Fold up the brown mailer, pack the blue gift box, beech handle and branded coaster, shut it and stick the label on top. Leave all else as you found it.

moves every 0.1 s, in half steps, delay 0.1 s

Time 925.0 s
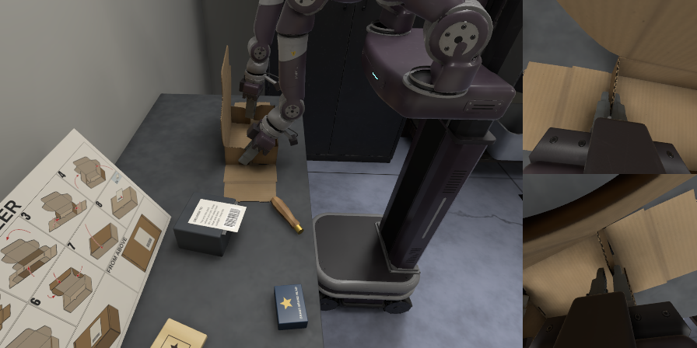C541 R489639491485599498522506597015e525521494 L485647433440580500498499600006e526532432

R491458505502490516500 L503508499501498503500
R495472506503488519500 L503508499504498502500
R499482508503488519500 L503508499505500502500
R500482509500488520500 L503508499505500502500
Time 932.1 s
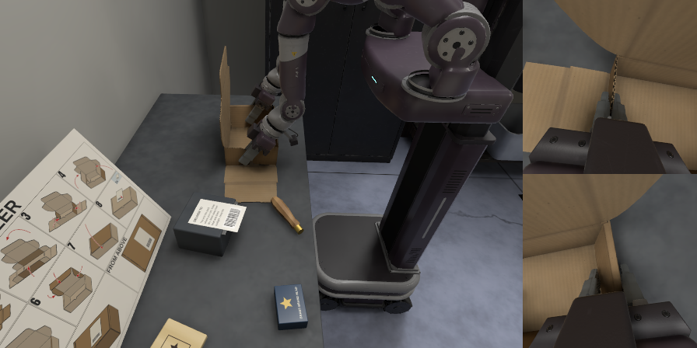C541 R488644491446584500498499600037e535529493 L486647433440580500498499600007e526532431

R501504507507500499490
R501504512513500499490
R500502515518502499490
R501504518521502498490
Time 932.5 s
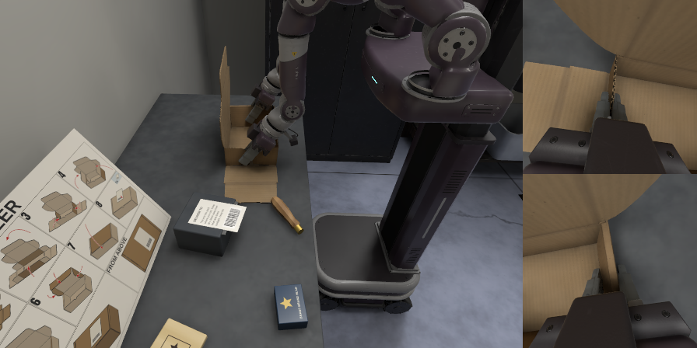C541 R488644491446584501497497600028e535529493 L486648433440580500498499600007e526532431

R502504516522502499490
R501506512518502499490
R500506509513504499490 L501508503
R500512504507502499490
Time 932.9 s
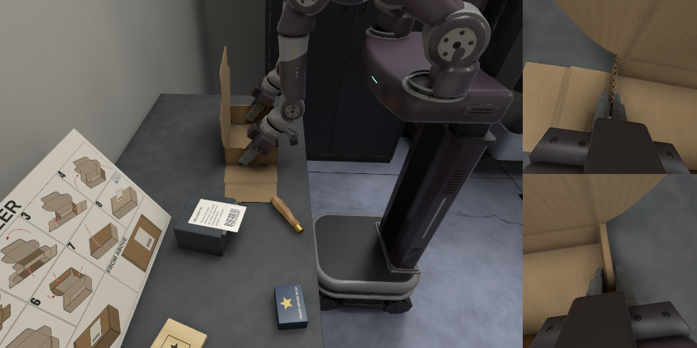C541 R488644493446584507497490599020e535529492 L486648433441580500498499600007e526532431

R500518500503502499495
R500522500503502499500
R501526498503502499500
R501526498500502500500 L501504503
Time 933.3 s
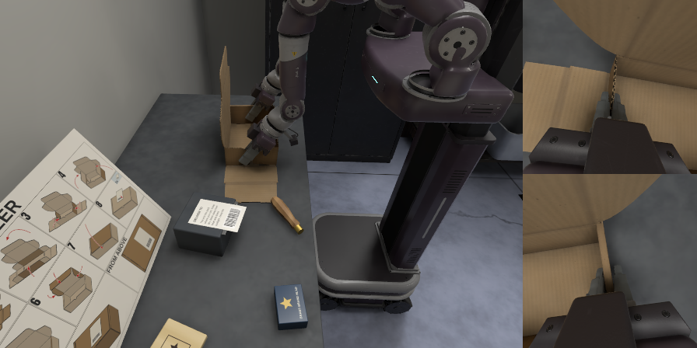C541 R488645494446584507497490599017e534530492 L486648433441580500498499600007e526532431

R501524498 L501500503
R501520498
R501518498 L501498503
R501516498504500502500
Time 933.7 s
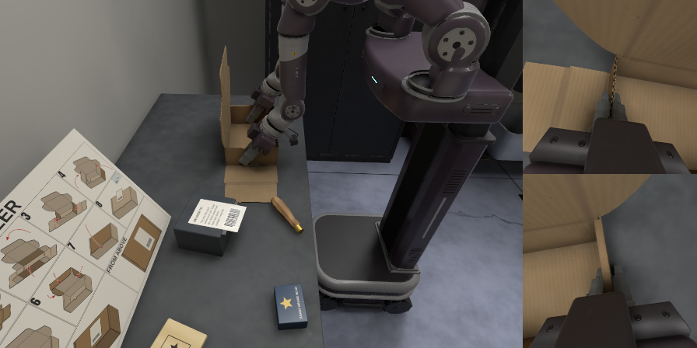C541 R488647494447585505498492600016e534532493 L486648433441580500498499600007e526532431

hold
hold
R500508496495500502490e508512506 L499498502499498502523e500502504
R501500494486500502500 L502492501
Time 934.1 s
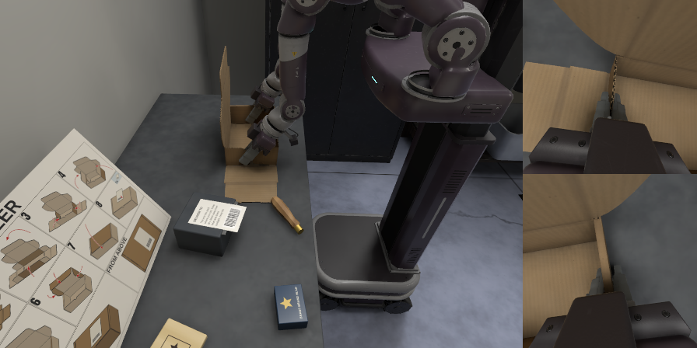C541 R488647494447585504498493600015e534532493 L486648433441580500498499600007e526532431

R502500496490498502500 L509458500497500497500
R501500503498500504493 L516420494499500493500
R502500510501500503493 L521408479504498491500
R502500521501500503493 L519416463509498491470
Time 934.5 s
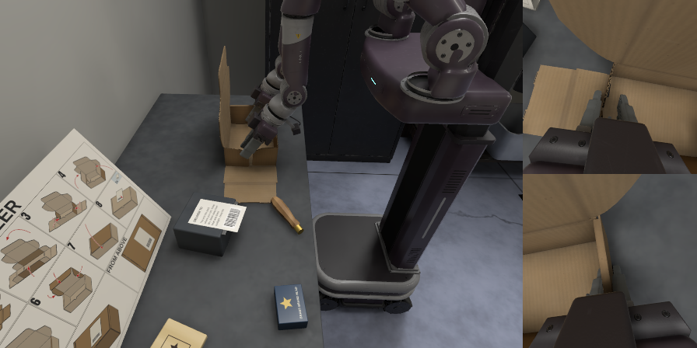C541 R488647493447585499498500600013e536531495 L488636432443582499498499600030e529522430

R503500532 L515450439514500493500
R505500542499500502500 L509486416524500495500
R503500543495500502500 L508512409534500498500
R501500538490500502500 L511526413538500498500
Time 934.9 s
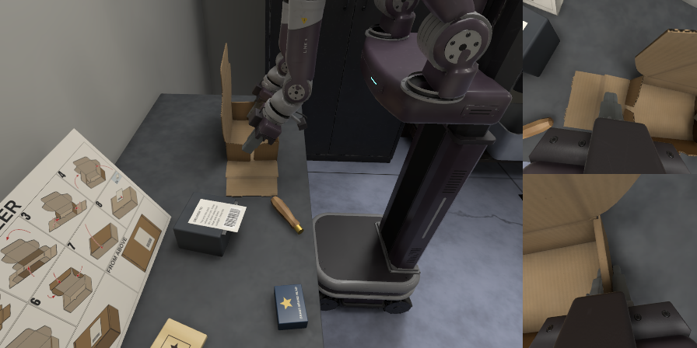C541 R489647501447585498497500600013e536531500 L490628417447584511497485599000e532510414

R501498527488500501500 L510540424539500500500
R501498518486500502500 L509554436536500503500
R500498511484500502500 L509572467523500504500
R502500505485500500500 L505582494
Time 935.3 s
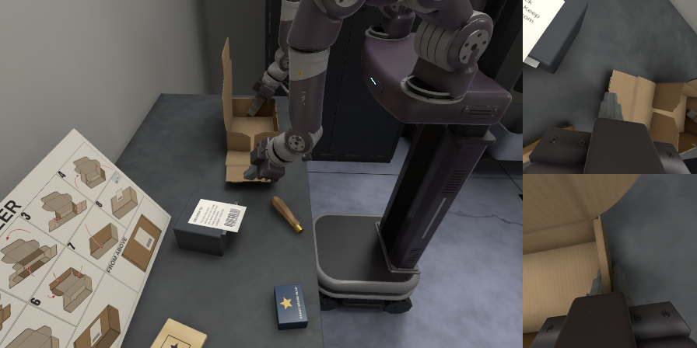C541 R489647506447584490497511599013e535532510 L492641401446577535497457590000e528527383

R503500503489500500500 L503554503
L505518504
hold
hold
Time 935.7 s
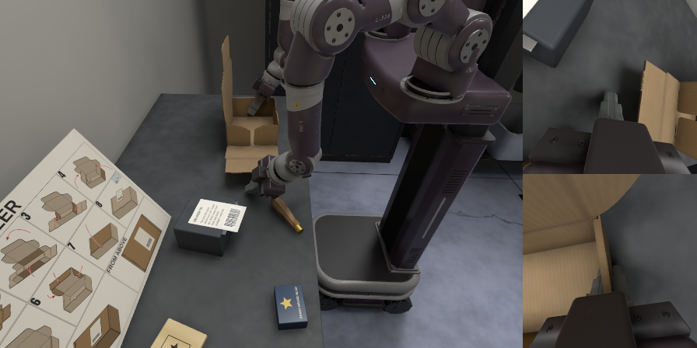C541 R489647506448584486498515599013e535532512 L492648402446577535497457590000e527535382

hold
hold
R501500503 L499498502
R500500504 L501498503
hold
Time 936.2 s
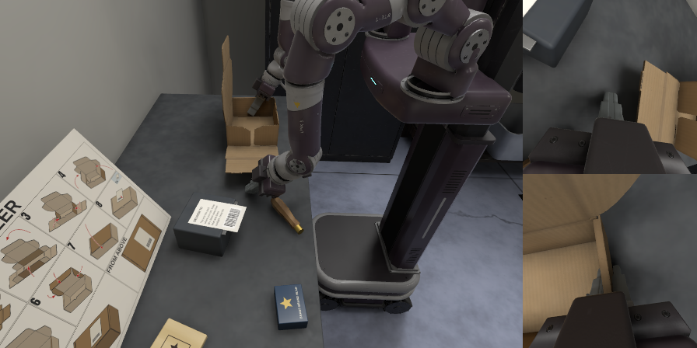C541 R489647506448584486498515599013e535532512 L492648402446577534497458591000e527534382

hold
hold
L499500526
R502500501501500503500 L498496548
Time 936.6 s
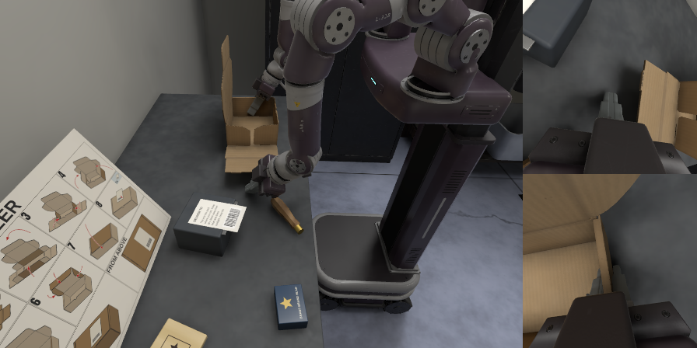C541 R489647507448584486498515599013e535532513 L492648402446577534497458591000e527534383

R502502501507500503500 L499474537
R502502501514500502500 L502448521
R502502496520498505500 L500424535
R502502496521498503500 L500410559
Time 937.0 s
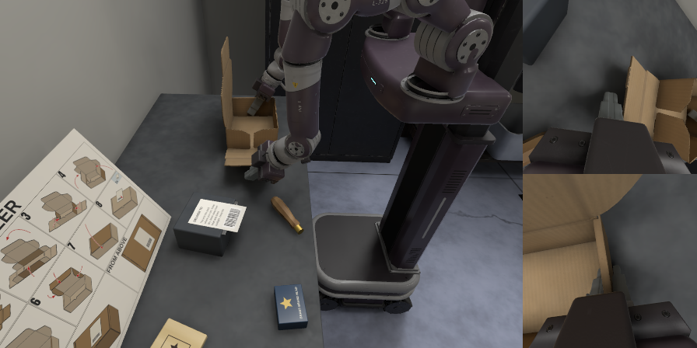C541 R489647507448585493498507600013e535531510 L491640410446577534497458591000e526529390

R501504498512500503500 L499418576
L498436582500500500520
R502504501501500503500 L497458580
L498474573500500500535
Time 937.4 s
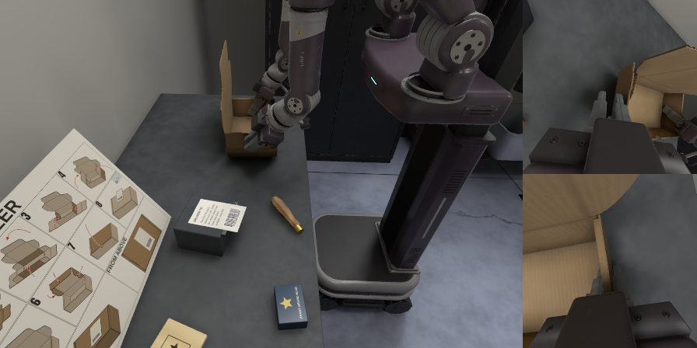C541 R489647506448585499498500600013e536531506 L491625426446577534497458591020e531512404

L500494564503500499500
L500508557504502500519
L501518551506502501500
L500524548506502501494
